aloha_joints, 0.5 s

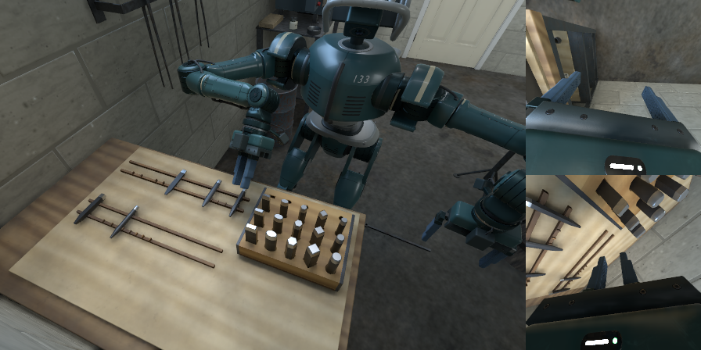R joints 90 35 -78 117 -127 85 -78, 518 -74 172, 69 13 -71, 23 90 38, 24. L joints 77 83 -64 109 93 -103 27, 379 420 114, 0 0 -100, 0 100 0, 110. Torso joints 286. Base. Camera 852 190 664, -58 -35 -74, -53 85 1
[1.336, 1.441, -1.116, 1.909, 1.617, -1.790, 0.467, 1.00, 1.570, 0.611, -1.369, 2.037, -2.212, 1.481, -1.354, 0.22, 0.286, 0.000, 0.000, 0.000]

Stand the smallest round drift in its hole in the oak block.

[1.336, 1.441, -1.116, 1.909, 1.617, -1.790, 0.467, 1.00, 1.346, 0.832, -1.157, 1.903, -2.210, 1.318, -0.749, 0.22, 0.286, 0.000, 0.000, 0.000]
